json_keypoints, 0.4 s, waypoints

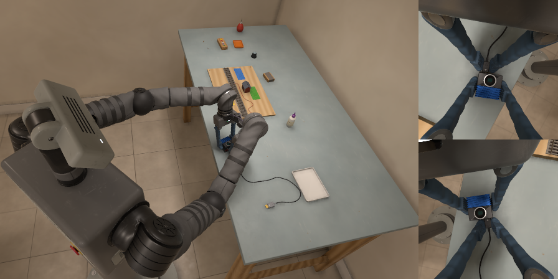R 635 -125 27, 10 26 -96, 95 -31 1, 14. L 641 -72 25, -9 -24 -97, -94 34 0, 48. Camera -88 -428 1060, 53 32 -79, 61 -78 9
{"right": {"points": [623.1, -156.1, 142.2, 619.1, -119.3, 26.8, 651.1, -129.8, 27.2]}, "left": {"points": [651.7, -42.5, 140.6, 609.3, -60.1, 24.6, 673.5, -83.1, 24.7]}}

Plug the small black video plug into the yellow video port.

{"right": {"points": [623.7, -156.0, 141.3, 609.6, -116.1, 25.8, 660.7, -133.0, 26.3]}, "left": {"points": [651.8, -42.4, 138.6, 594.2, -54.7, 22.6, 688.7, -88.5, 22.7]}}
